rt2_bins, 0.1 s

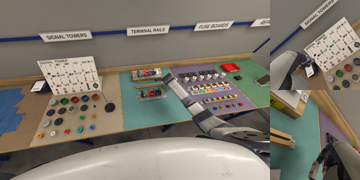R 577 -413 45, -17 -32 -93, 86 -51 2, 21, tips 17 22 107, 17 71 108, 6 44 67, -10 41 60, -21 40 54. L 378 506 522, 0 0 -100, -100 0 0, 96, tips 15 12 123, 21 -106 124, 4 -106 125, -13 -107 122, -28 -104 102. Base. Head -9 54. Camera 122 -11 702, 58 -9 -81, -15 -99 0

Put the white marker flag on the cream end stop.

0 127 131 133 140 121 134 209 128 128 128 128 128 128 128 128 129 128 128 128 128 128 128 128 128 128 128 128 128 0 128 128 128 128 128 128 128 128 128 128 128 128 128 128 128 128 128 128 128 128
